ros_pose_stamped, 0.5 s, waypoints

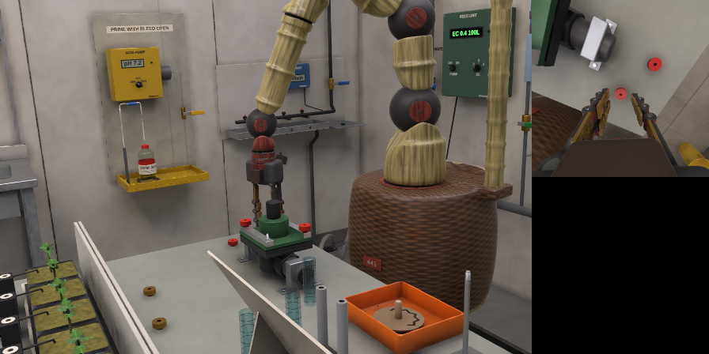R 336 -255 53, 0 1 -100, 30 -95 -1, 44. Camera 1183 867 513, -59 -78 -23, -79 61 -5
pose: {position: {x: 0.3356, y: -0.2555, z: 0.0535}, orientation: {x: -0.988, y: -0.152, z: 0.001, w: 0.003}}
gripper: {position: 0.0439}

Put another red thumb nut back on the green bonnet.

pose: {position: {x: 0.3362, y: -0.2553, z: 0.0262}, orientation: {x: -0.989, y: -0.151, z: 0.001, w: 0.004}}
